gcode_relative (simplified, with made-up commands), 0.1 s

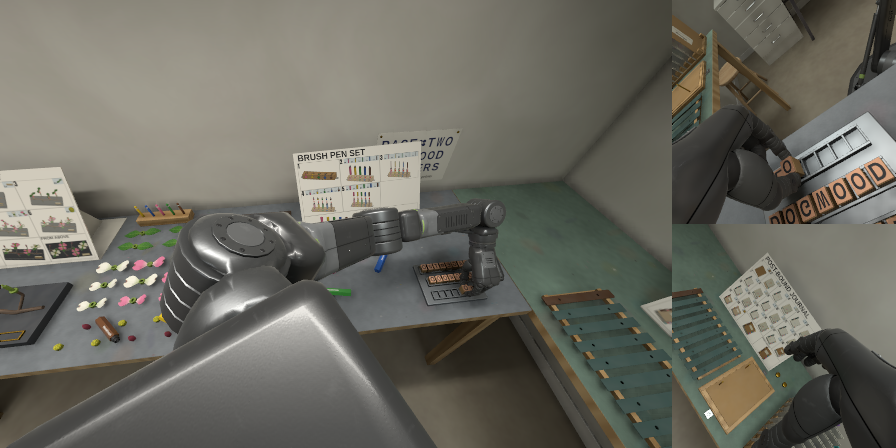R 444 -413 480, 0 0 -100, 100 0 0, 96, tips 15 -12 123, 21 106 124, 4 106 125, -13 107 122, -28 104 102. L 511 121 48, -1 0 -100, 45 89 0, 6, tips 16 -32 124, 16 -60 125, 7 -45 63, -10 -43 56, -22 -42 50. Base. Head 57 48. Camera 36 64 671, 36 55 -75, 83 -55 0

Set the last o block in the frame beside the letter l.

T2 G91 G1 X0.0 Y0.0 Z-1.0 A0.0 B0.0 C0.0 S0.0
